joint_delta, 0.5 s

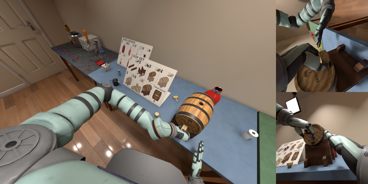R joints 21 48 -103 99 -54 -123 -139, 273 -176 56, 77 63 -13, 52 -49 70, 25, tips 46 87 63, 22 121 81, 4 129 86. L joints 68 23 -92 115 16 -51 19, 340 -141 129, 74 -32 -59, 41 91 3, 8, tips 13 -24 105, 13 -53 105, 5 -38 53. Torso joints 306. Base. Head 18 45. Camera 103 24 633, 63 22 -75, 31 -95 -2

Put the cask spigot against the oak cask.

R500500500500500500500501t501499500i500501499m500500500 L500500500500500500500502t500502500i500498500m500500500 B500500500
